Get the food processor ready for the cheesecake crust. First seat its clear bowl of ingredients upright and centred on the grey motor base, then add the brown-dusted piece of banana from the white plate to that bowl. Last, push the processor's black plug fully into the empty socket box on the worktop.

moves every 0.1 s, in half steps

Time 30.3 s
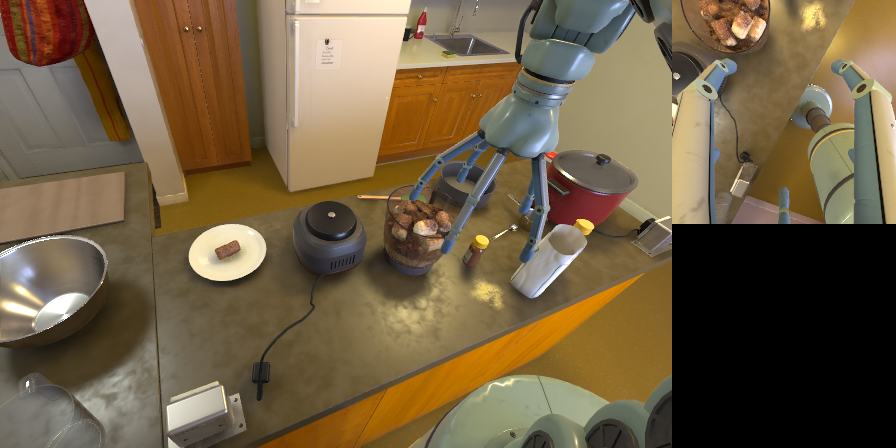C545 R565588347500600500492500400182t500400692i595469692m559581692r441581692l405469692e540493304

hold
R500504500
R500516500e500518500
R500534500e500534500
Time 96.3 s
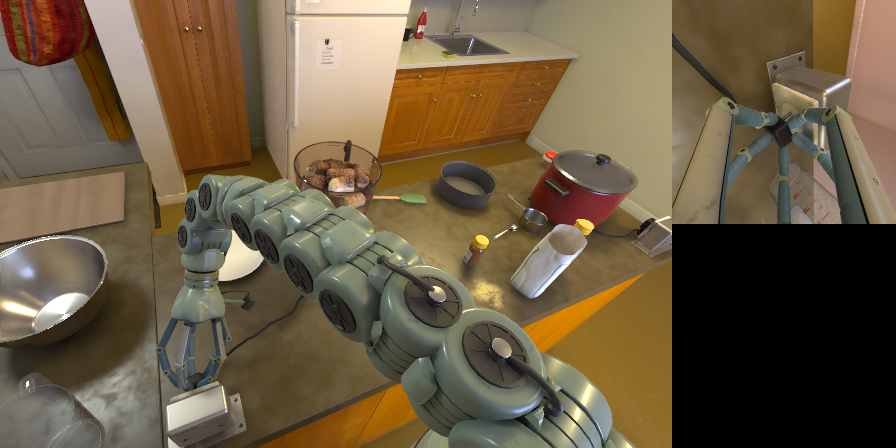C545 R447673309494580440432453444030t500477691i516495690m510513690r486519692l480493691e484580331

hold
hold
R502506492
R503506495
R505504497
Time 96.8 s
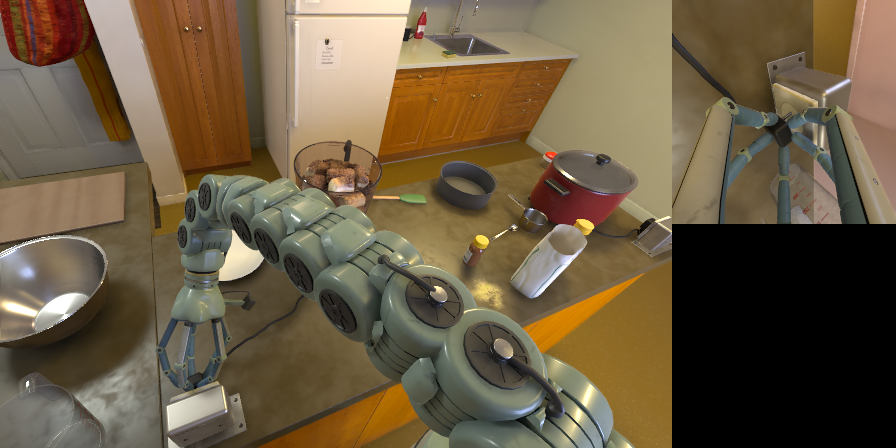C545 R447673309494580440432453444030t500477691i516495691m510513690r486519692l480493691e484580331

R506504500
hold
hold
R504504501494498498500t500520493i474509488m484480489r518474487l529510488
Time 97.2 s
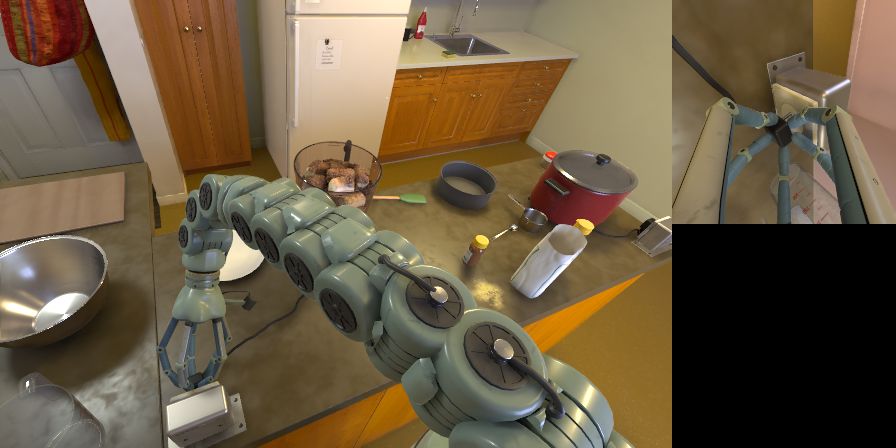C545 R447673309494580440432453444030t500477691i516495691m510513690r486519692l480493691e484580331

R504504501490498497500t500516495i479507491m487484492r515479490l524509491
R503502503489498495500t500513496i482506493m489487494r513482492l521508493
R505502503489496495500t500511497i484505494m491489495r511484493l518507494
R505502503491496496500t500510497i486505494m492491496r510485494l516506495
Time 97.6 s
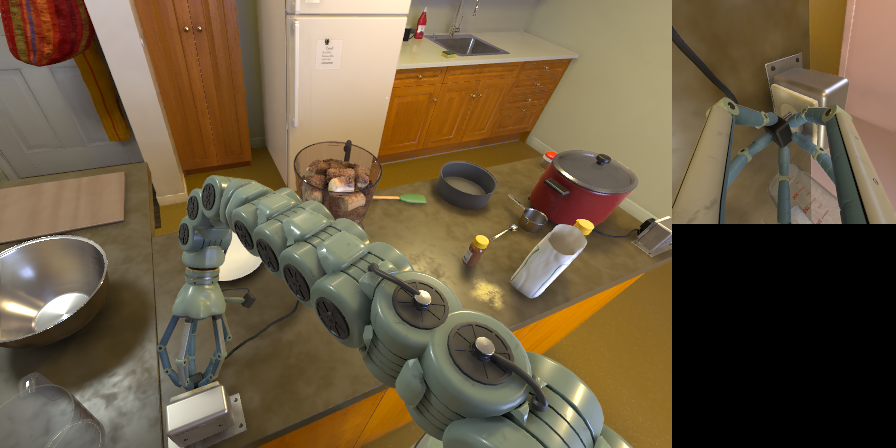C545 R447673309496577436431451446031t500476691i517494692m510513691r486520692l480493691e484587333

R506500502493498496500t500509497i486504494m493492496r509486494l514506495
R506502502i487504494m493493496r508487494l513505496
Rt500508498i488504495m494494497r508487495l513505497
R506500502496500499500m494494496r507488495l512505497
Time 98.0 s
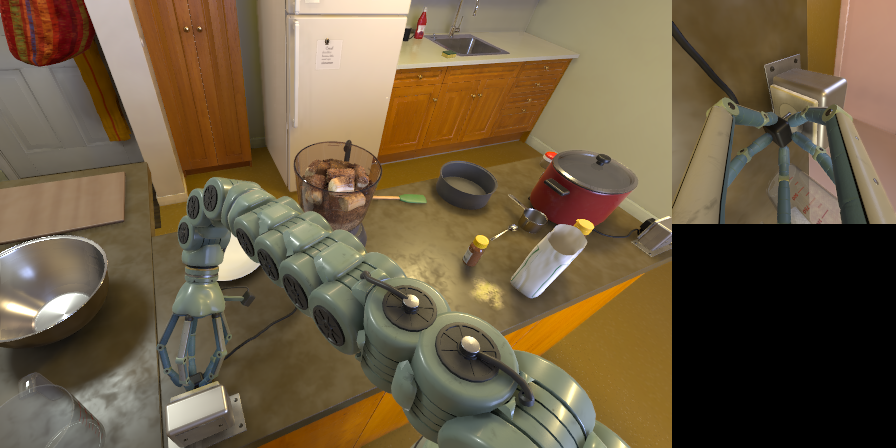C545 R447673310498575434431451447031t500476691i518494692m510513691r485520692l479493690e484590334

Rm494495497r507488496
Ri488503495m495495497r507488496l511504497
Rt500514495i479506491m489488493r512481492l520507494
R506500500t500523491i468510484m482478487r519471485l531511487
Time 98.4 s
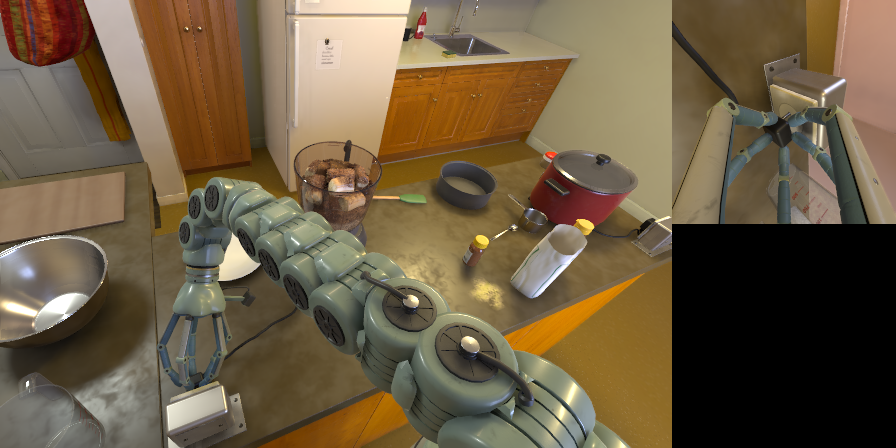C545 R447673309497574433431450447031t500476691i517494692m510513691r485520692l479493690e485590334

R507502498t500526489i464511481m480475484r522467483l536512485
R507500496i465511481m480475484r521467483l535512485
R508500494i465510482m480475484r521468483
R509500490i465510482m480475484r521468483
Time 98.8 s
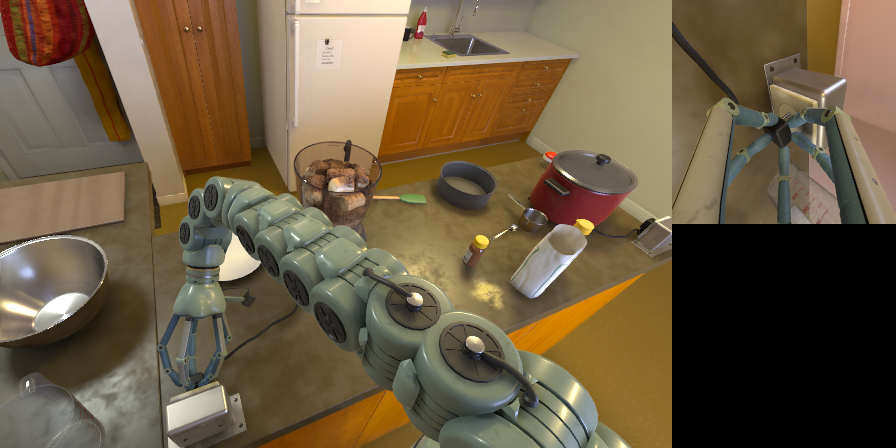C545 R447673309497575434431450447029t500477691i516495692m509512691r486520691l479493690e485589334

R509502488i465510481m480475484r521467483
R508502486i466510482m480476485r521467483
R508502486i466509482m480476485r521467483
Ri466509482m480477485r520467483
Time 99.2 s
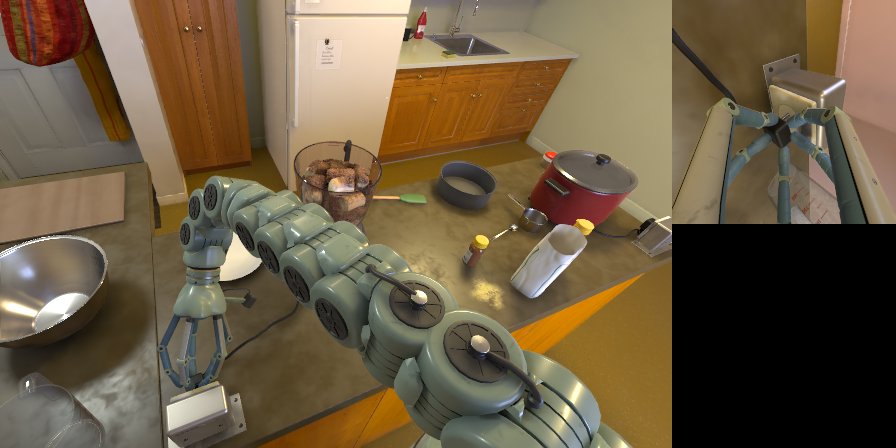C545 R447673309496575434431451447029t500477691i516495692m509512691r486520692l478493690e485587334

Ri466509482m480477485r520467483
Ri466509482m480477485r520467483
Ri466509482m480477485r520466483
Ri466509482m480477485r520466483
R508502492i466509482m480477485r519466483
R508502494i466508482m480477485r519466483
R507502496t499525490i465508482m480477485r519466483l535512486
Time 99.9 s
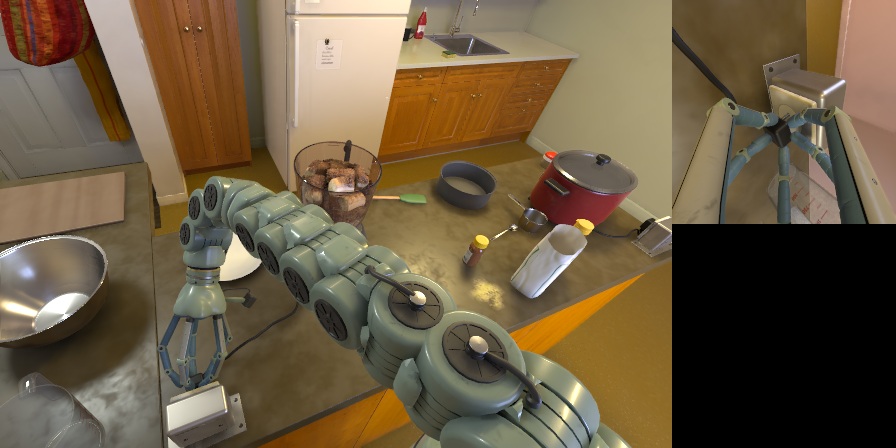C545 R447673309497575434431451447029t500477691i516495692m509512691r486520692l479493690e485587334

R507502498t499525490i465508482m480477485r519466483
Rt499525490i465508481m480477485r519466482
Rt499525490i465508481m480477485r519466482
Rt499525490i465508481m480477485r519465482
Rt499525490i465508481m480478485r519465482
Ri465508481m480478485r519465482
R509502498t499519493i474505487m485485490r513473488l527509491
Rt499514495i480503491m489490494r509478492l521507495
R511502499t499511496i485502493m492495496r507482493l516505496
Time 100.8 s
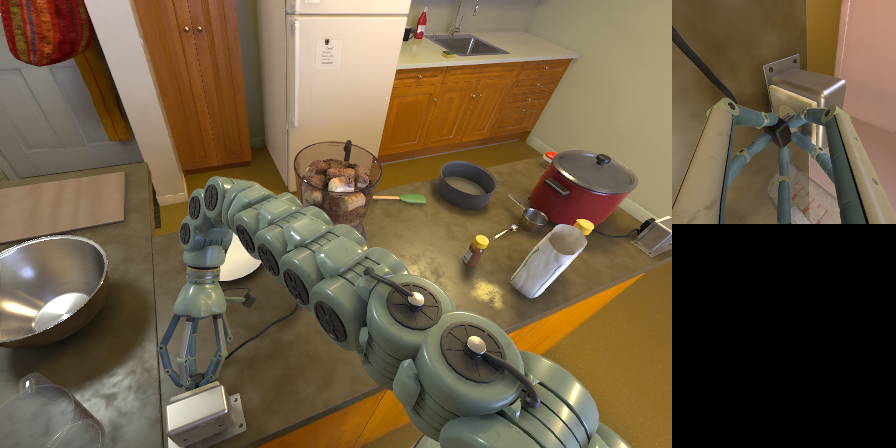C545 R447673309497575434431450447030t500477691i517495692m509512691r485520692l479493690e485588334

R512502501t499508497i488501494m494498497r505485495l513504497
Rt500507498i490500495m495499498r504488496l511503498
R512502501t500505499i491500496m496500499r504489497l509503499
Rt500504499i492500497m497501500r504491497l508502499
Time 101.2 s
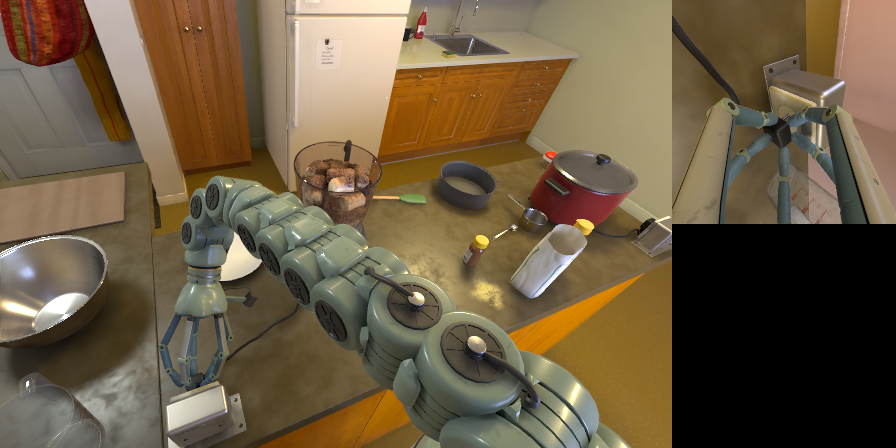C545 R448673309497575434431450447031t500477691i518494692m509513690r485521692l479493691e485588334

Ri492501497m498501500r503491497
Rt500503499i493501497m498502500r503492497l507502499
Ri493501497m499502500r503492498
Ri493501497m499502500r503492498
Rt500502499i494501497m499498499r503493498l506502499
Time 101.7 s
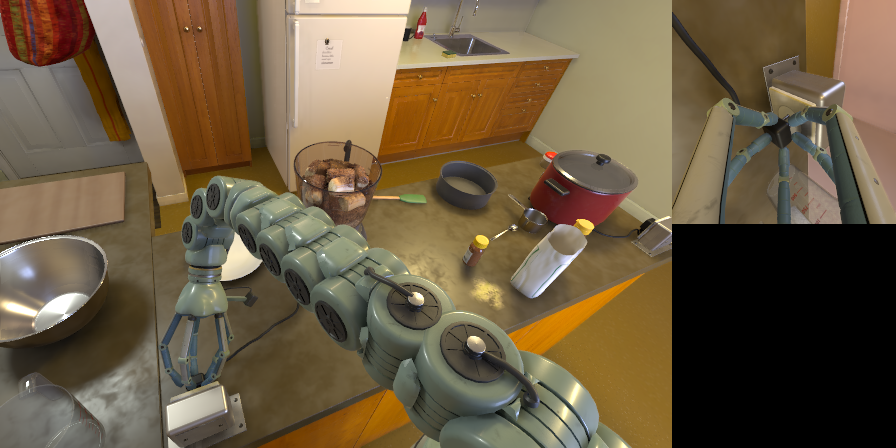C545 R448673309497574433431450447032t500477691i518494692m510513690r484522692l478493691e485589334

R504502499r503493498
R501502498i495501498m499499500r503495499l504502500
Rt500501500i498501499m500500501r501498499l501501500
Rt500499500i501500500m501501500r500501500l499500500
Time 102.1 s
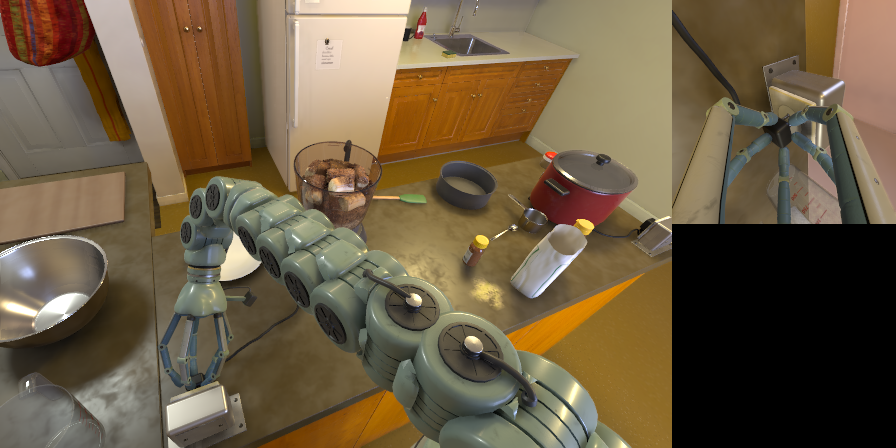C545 R448673309497574433431450447032t500476691i519494692m509513690r484522692l478493691e485590334

Rm501502500r499501500l498499500
Rt500498500i501500500m502502500r499502500l498499500
Rt500497500i503499500m502503500r499502500l498499500
Rt500494500i508497500m505506500r497504500l495498500
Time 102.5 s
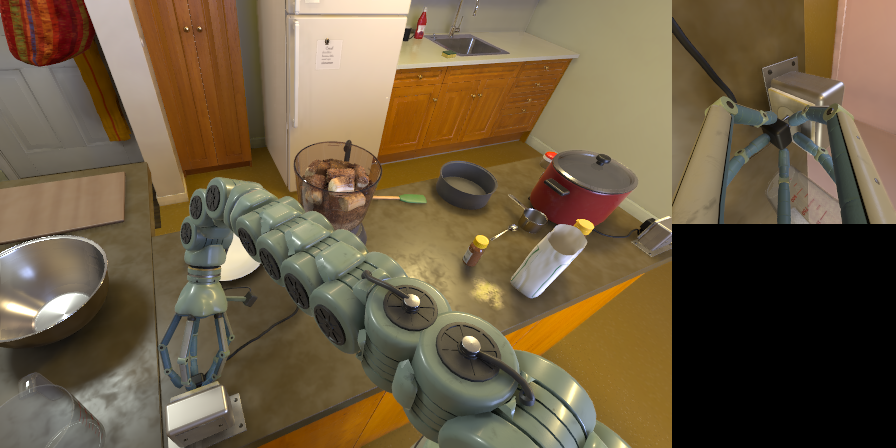C545 R448673309498574433431450447037t500474691i519494692m511515691r483524692l475492691e485591334

Ri514495500m507509501l492498501
Ri516495500r499501499
Ri516495500m505507501l498499500
Ri516495502m505507502l501500500
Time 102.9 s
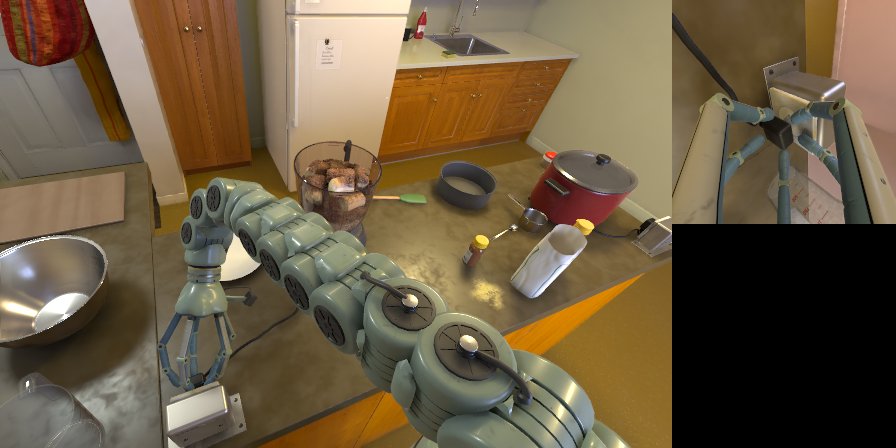C545 R448674310498574433431450447047t500469691i524492689m515520690r481526692l468490692e485591335

Ri515495503m506508502
Ri516495503
Ri516495504m506508502
Ri517495504m506509502
hold
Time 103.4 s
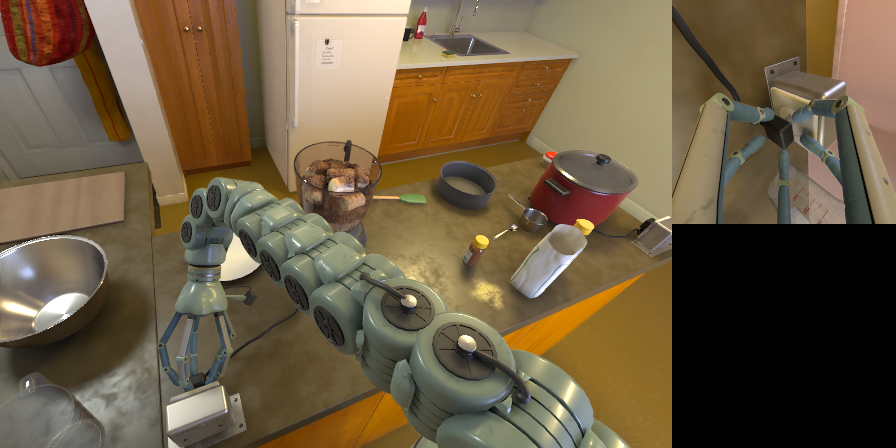C545 R448673310498574433431450447048t500469691i527491689m517523691r481526691l470490691e485592335

R501494496i517494504m506509502
R498486499i517494504
R496478499501502498500i517494504m506508502
R497474497499506496500
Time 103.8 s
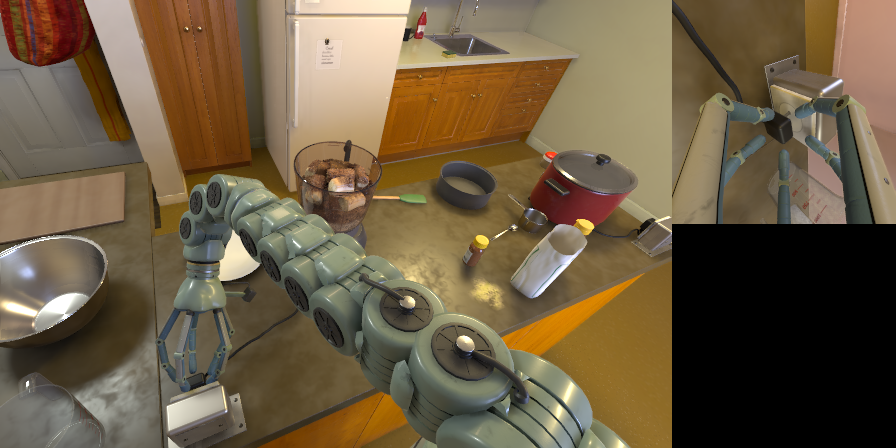C545 R447671311498574433431451448054t500469691i532490692m522530692r481526691l470490691e485591335

R494474498500512492500t500493500i520494502m506508500r497505500l494498500
R493482502500522485500t500487500i526492501m504506499r493509500l489496500
R490492506501530480500t500484500i529490499m505506498r491512500l485495500
R488500507502538476500i525492498m502503499
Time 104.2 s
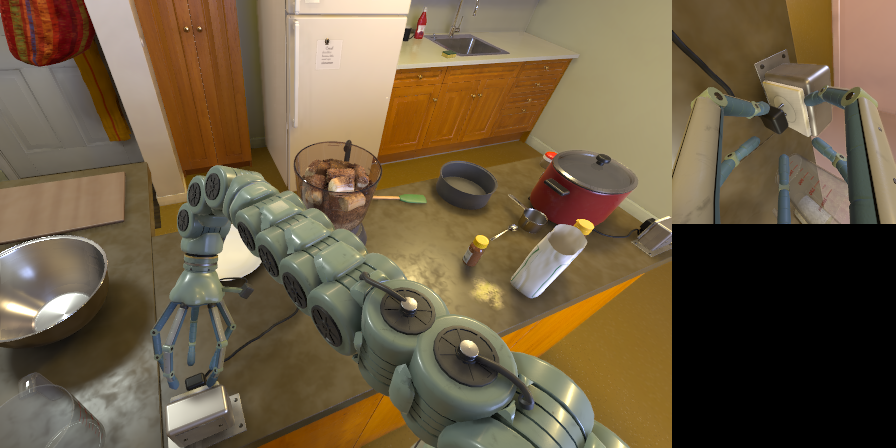C545 R446668312495575434420458458075t500457691i553483693m527537692r475534691l460487692e485588335

R487502511503544474500i504499498
R484502512503544474500i487504500
R483502516503544474500i483505500
R484502514503544472500
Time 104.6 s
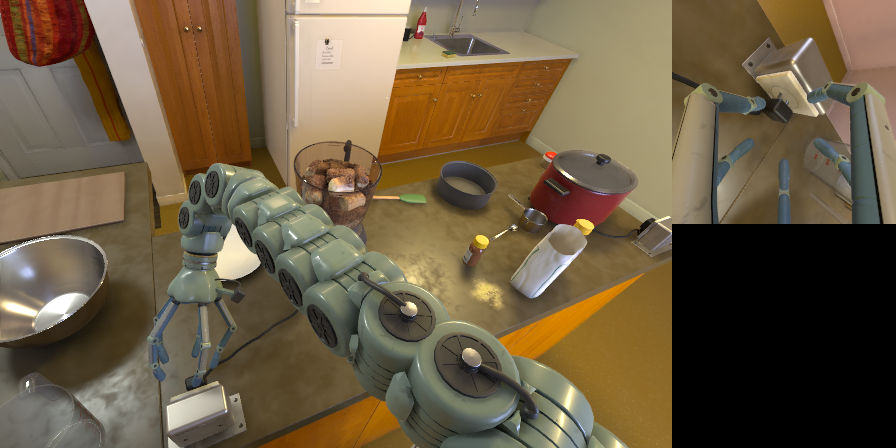C545 R443668315490577437406473481084t500452691i554482691m528539691r472538691l454485691e485585333

R484502512503544472500i495502500
R484502514503544472500
R483502516505546474500
R482504514505544474500
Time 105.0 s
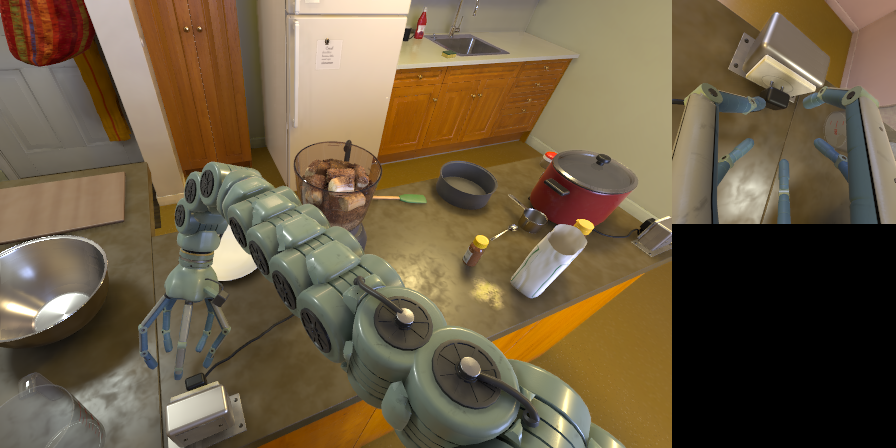C545 R439669319486581443401495516084t500452691i546485691m528539691r472539691l454485691e483583332

R484506512503544474500
R484512512503542474500
R487524511502538478500
R490540508503528482500
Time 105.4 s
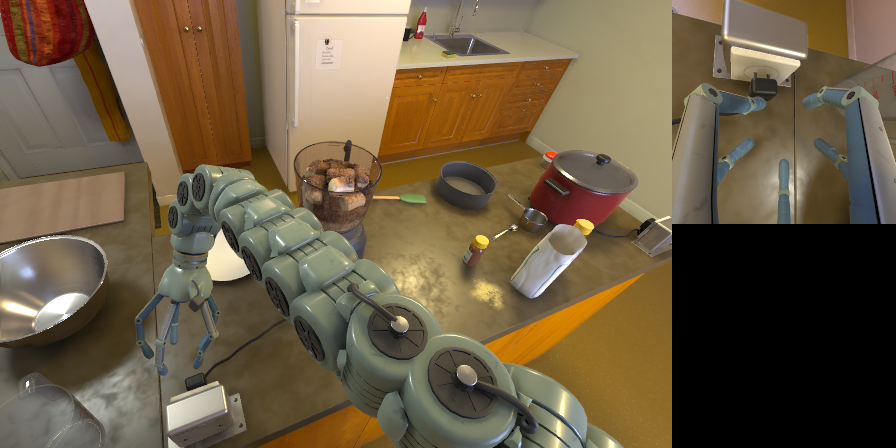C545 R435672321485585449411511544084t500452691i546485691m528539691r472539691l454485691e481584329

R493548502503516490500
R500538494
R504522491500502500500
hold
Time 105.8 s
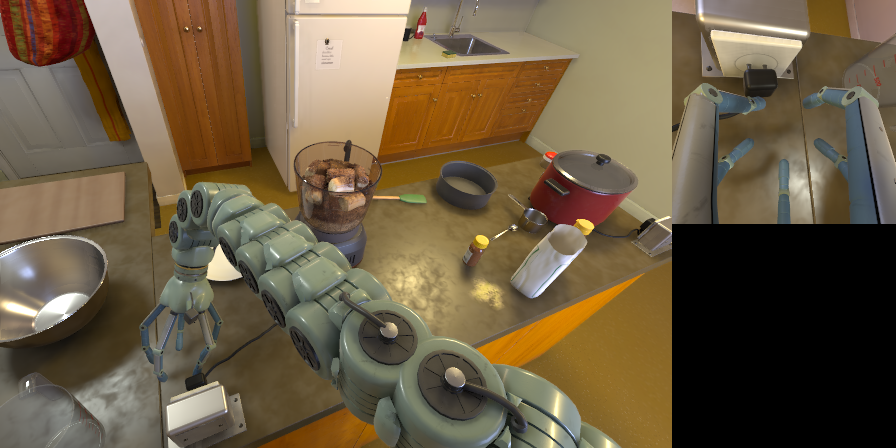C545 R435680321486586451415515551084t500452691i546485691m528539691r472539691l454485691e480589328

hold
hold
R501500498
R501500498
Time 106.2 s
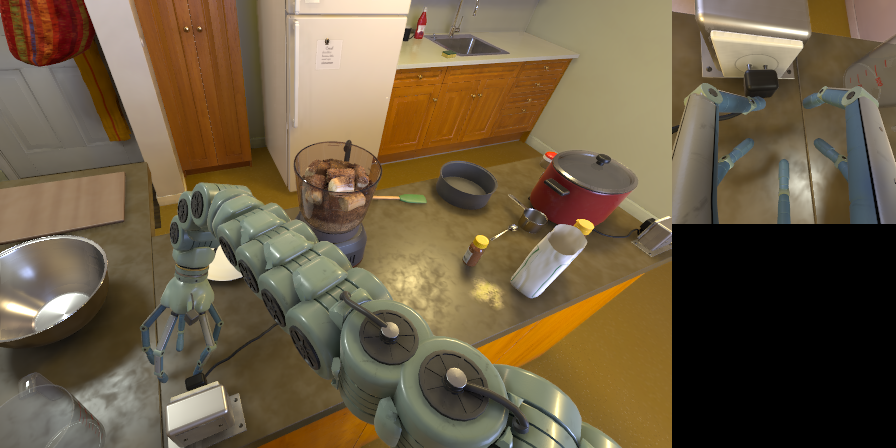C545 R435680321486586451415515551084t500452691i546485691m528539691r472539691l454485691e480589328

R504500493
R508500486
R509500482
R508500479t500496501
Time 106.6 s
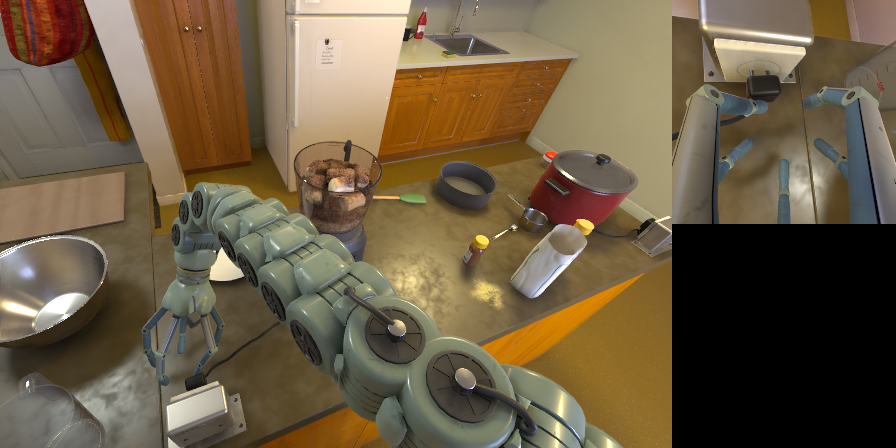C545 R436680319485586451415515551080t500457690i546485691m528539691r472539691l454485691e480586328

R509500475t500493502
R509500475t500491502
R508502471t500486502
R509502465t500482503
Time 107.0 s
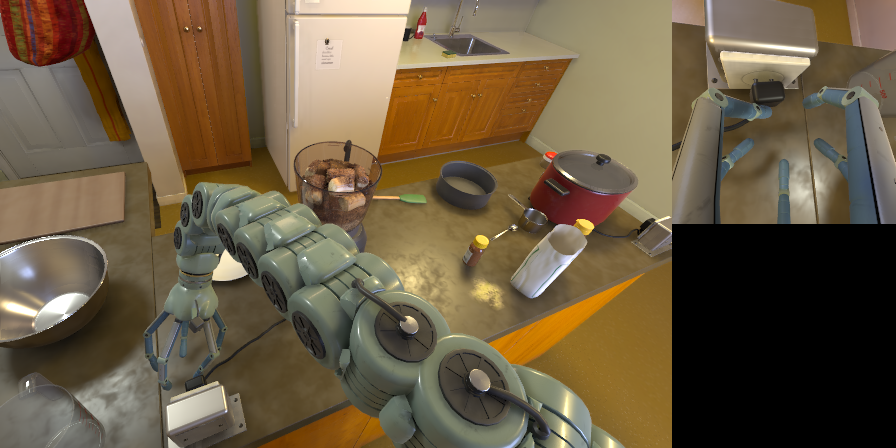C545 R438680317486586451415515551075t500465689i546485691m528539691r472539691l454485691e481582327

R508500463t500478503
R508500463t500473504
R506502462t500468504
Rt500462505
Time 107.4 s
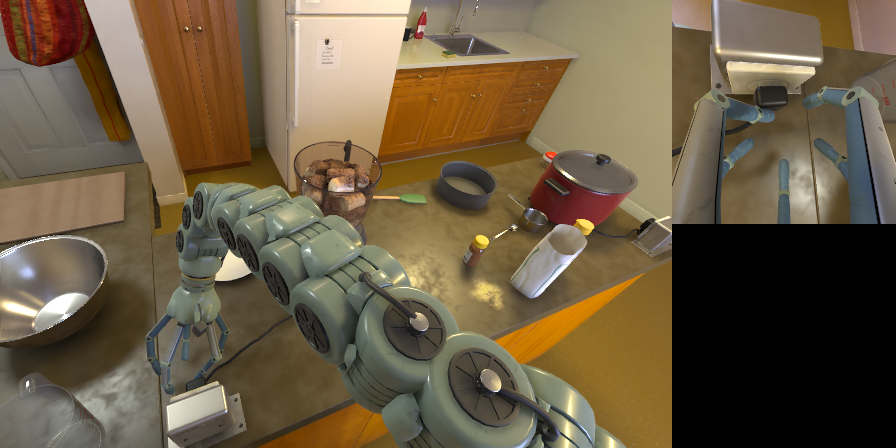C545 R440680315486586451414514550071t500470688i546485691m528539691r472539691l454485691e481579326

Rt500459505
Rt500457504
hold
R502502469499504498500
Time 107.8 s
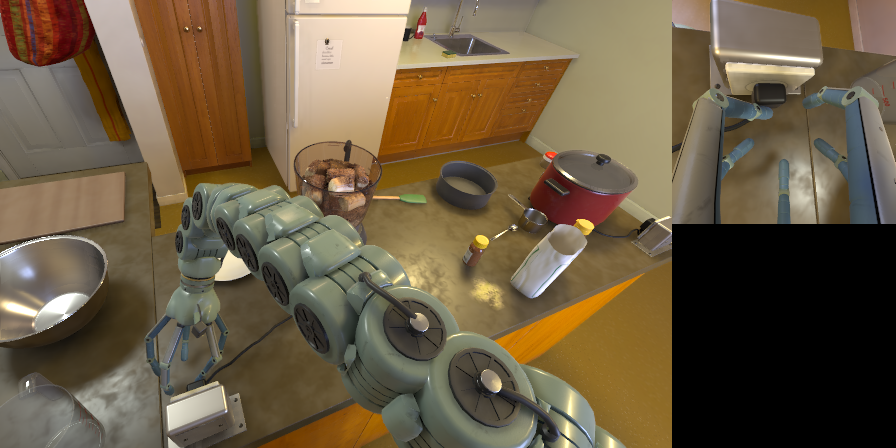C545 R440680315486586451414514550074t500466689i546485691m528539691r472539691l454485691e481579326

hold
hold
hold
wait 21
R496502484
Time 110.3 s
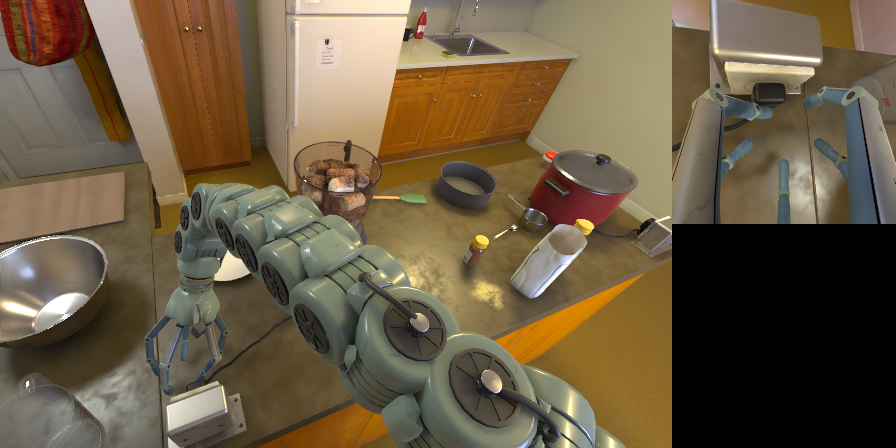C545 R440680315486586452414514550075t500465689i546485691m528539691r472539691l454485691e481579326

R485500500t500463503i498501500m499499500r500499500l501500500
R481492518t500460501i504499500m502503500r497504500l496499500
R481474526t500462499i508498500m505507500r495507500l492498500
R491446520
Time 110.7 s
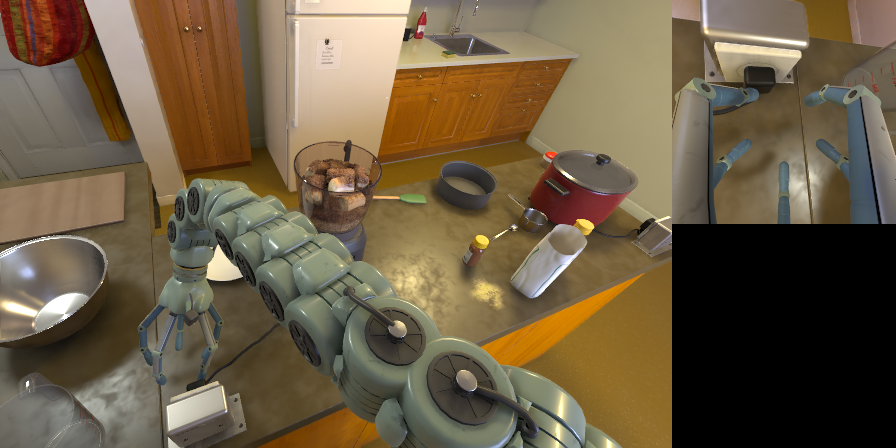C545 R436677320486586451415515550102t500435691i551483691m531543692r469543691l449483692e480584327

R496420509t500481499m503504500
R498410501t500489499
R499420504t500513501
R497440505t500521501
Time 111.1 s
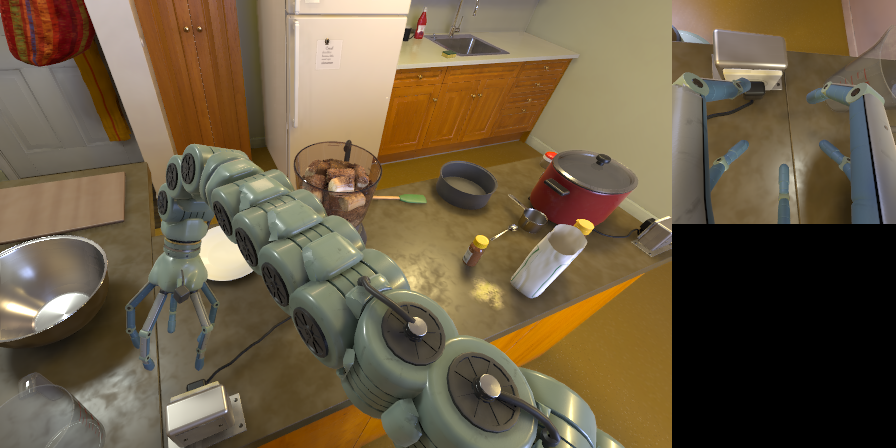C545 R435662321486586451415515551113t500425691i553483691m533545692r467545691l447483691e481573327

R497460503t500519501
R500482500
hold
hold
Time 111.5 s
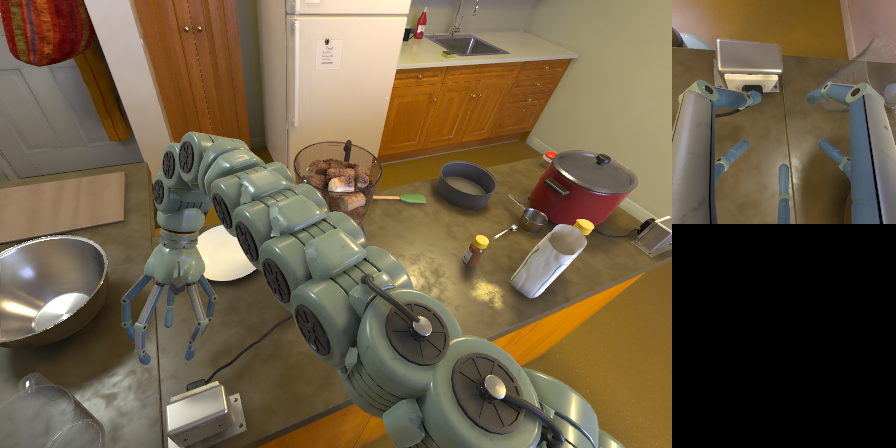C545 R435656321486586451415515551100t500443692i553483691m533545692r467545691l447483691e481570327

hold
hold
hold
hold
